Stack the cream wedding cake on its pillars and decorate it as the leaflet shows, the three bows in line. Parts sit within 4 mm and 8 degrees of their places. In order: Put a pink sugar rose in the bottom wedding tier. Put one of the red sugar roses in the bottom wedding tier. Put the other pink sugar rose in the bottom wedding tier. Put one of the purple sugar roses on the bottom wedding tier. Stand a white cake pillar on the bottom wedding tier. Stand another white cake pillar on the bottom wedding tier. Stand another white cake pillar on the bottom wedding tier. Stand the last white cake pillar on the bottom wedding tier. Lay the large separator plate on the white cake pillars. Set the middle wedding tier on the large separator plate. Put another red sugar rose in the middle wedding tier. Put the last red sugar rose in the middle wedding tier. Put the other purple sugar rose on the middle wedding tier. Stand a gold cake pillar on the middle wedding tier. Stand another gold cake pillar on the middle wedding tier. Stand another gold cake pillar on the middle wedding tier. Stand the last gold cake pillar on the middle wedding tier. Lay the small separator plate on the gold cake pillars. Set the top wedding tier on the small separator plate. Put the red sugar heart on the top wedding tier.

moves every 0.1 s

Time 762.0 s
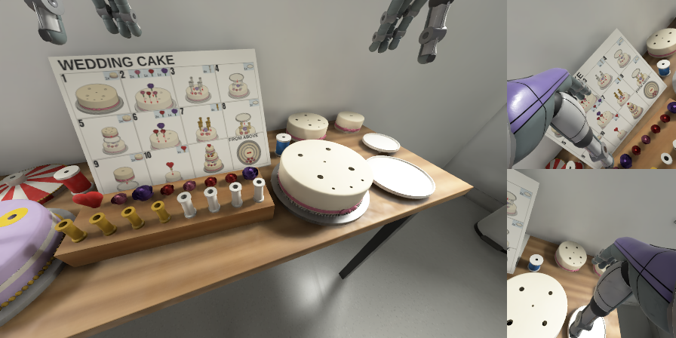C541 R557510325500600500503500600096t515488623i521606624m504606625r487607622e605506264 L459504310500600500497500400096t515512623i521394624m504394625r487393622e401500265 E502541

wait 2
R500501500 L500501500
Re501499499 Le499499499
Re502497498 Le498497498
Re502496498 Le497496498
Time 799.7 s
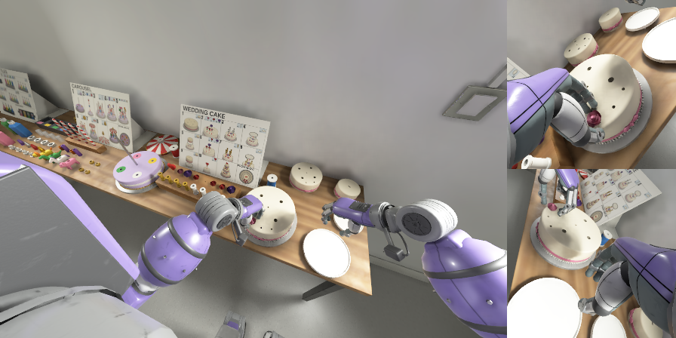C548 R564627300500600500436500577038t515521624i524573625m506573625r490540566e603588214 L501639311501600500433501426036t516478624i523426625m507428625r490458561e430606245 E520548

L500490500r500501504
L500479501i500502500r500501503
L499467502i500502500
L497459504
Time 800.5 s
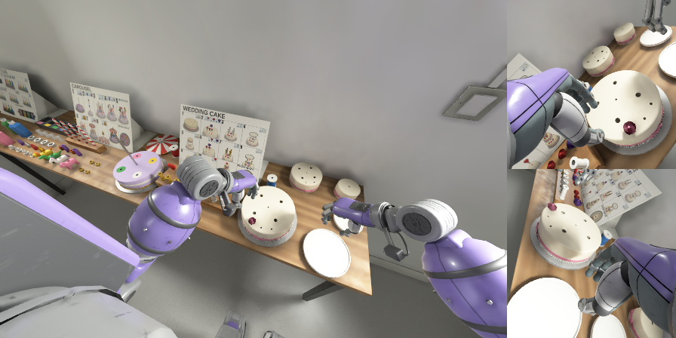C548 R564627300500600500436500577038t515521624i524573625m506573625r490540566e603588214 L495617319501600500433501426035t515479624i524428625m507428625r490460566e429604258 E520548

L470514538500499501500
L471522537
L471526537
L472526536
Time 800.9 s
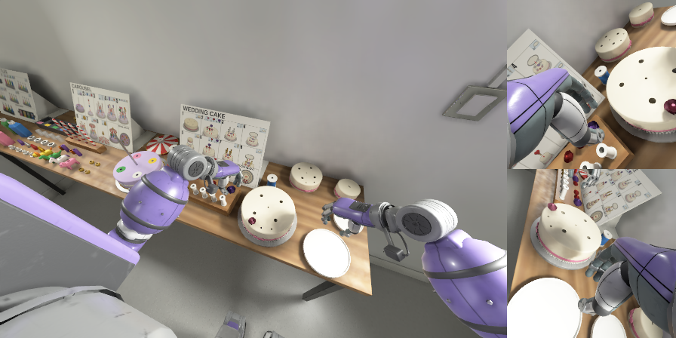C548 R564627300500600500436500577038t515521624i524573625m506573625r490540566e603588214 L482625336500600500434500425035t515479624i524428625m507428625r490460566e423601263 E520548

L473526535
L475524533
L480519526
L487512517
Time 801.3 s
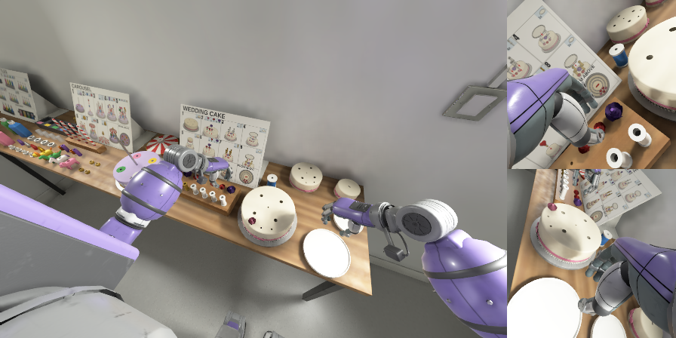C548 R564627300500600500436500577038t515521624i524573625m506573625r490540566e604588214 L471635350500600500434500425035t515479624i524428625m507428625r490460566e421598268 E520548

L494506507
hold
hold
L500500500
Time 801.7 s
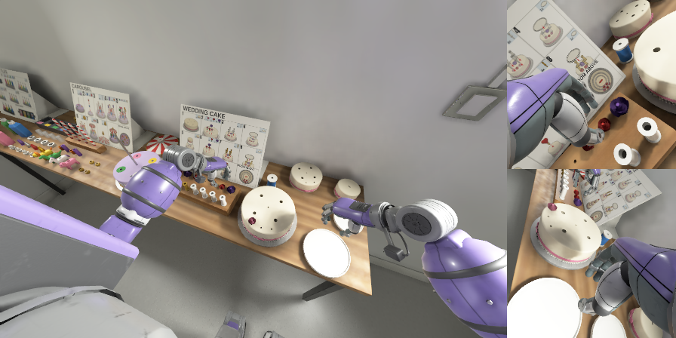C548 R564627300500600500436500577038t515521624i524573625m506573625r490540566e603588214 L469637352500600500434500425035t515479624i524428625m507428625r490460566e421598268 E520548

L500502500
L500510500499499500500e506504498
L501517500
L501519500
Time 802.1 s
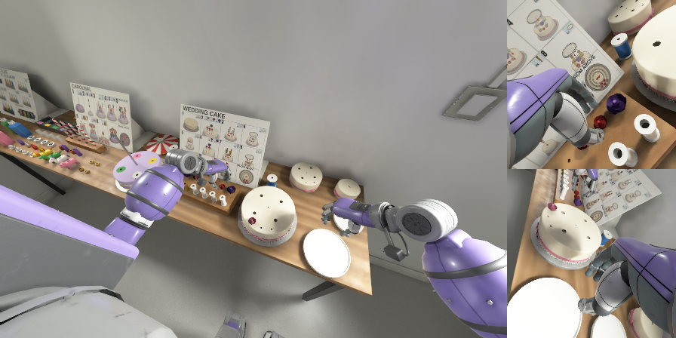C548 R564627300500600500436500577038t515521624i524573625m506573625r490540566e603588214 L469642352500600499434499425035t515479624i524428625m507428625r490460566e423599268 E520548

L500519500
L500512500
hold
hold
hold
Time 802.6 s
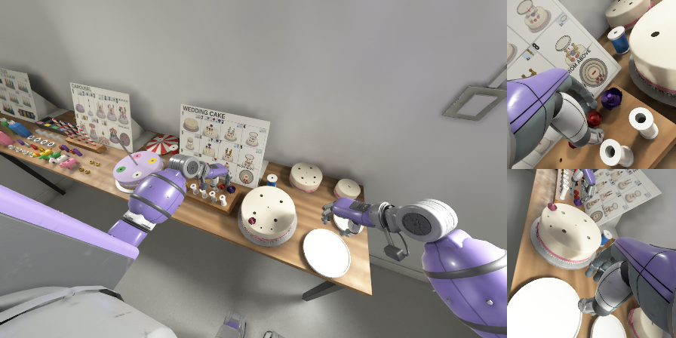C548 R564627300500600500436500577038t515521624i524573625m506573625r490540566e603588214 L470646352500600500434499425035t515479624i524428625m507428625r490460566e424600267 E520548

Lt500496500i500505500m500505500
hold
Lt500496500i500505500m500505500
Lt500496500i500505500m500505500
